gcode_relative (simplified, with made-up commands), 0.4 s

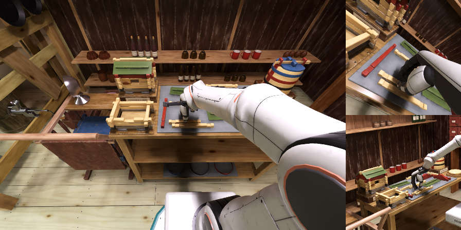R 533 87 53, -1 -1 -100, 100 0 -1, 20, tips 21 46 177, 33 87 178, 9 87 178, -14 57 94, -30 55 85. Base. Camera 20 156 634, 67 -1 -74, -1 -100 0

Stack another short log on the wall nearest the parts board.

G91 G1 X11.9 Y-0.1 Z-2.3 A0.0 B0.0 C0.0 S20.3
